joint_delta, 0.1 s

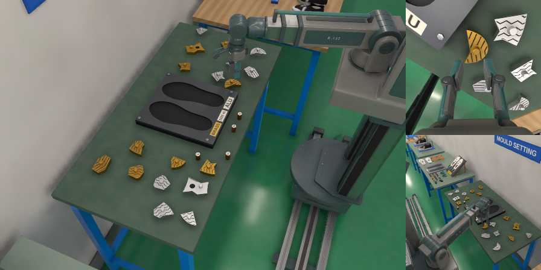R joints -20 92 39 35 0 -92 -25, 551 183 935, 0 0 -100, 71 -71 0, 33. Torso joints 659. Base. Camera 223 1315 2009, 24 -57 -79, -92 -38 -1

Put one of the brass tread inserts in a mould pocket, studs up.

R504459504504500542496500
